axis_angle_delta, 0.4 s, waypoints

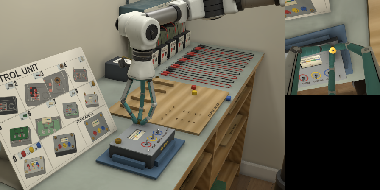R 504 132 68, 0 0 -100, -70 -71 0, 11, tips 0 -11 199, 10 5 199, -13 5 199. Base. Camera 45 1179 616, 37 -85 -37, -91 -41 5

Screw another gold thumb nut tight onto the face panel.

position: -0.3 0.0 0.1; rotation: 0.00 0.00 -1.00 65.7; gripper: 0.0; thumb: 0.0 1.5 -0.6; index: -2.1 -0.6 -0.8; middle: 2.0 -1.2 -0.8
base: 0.0 0.0 0.0
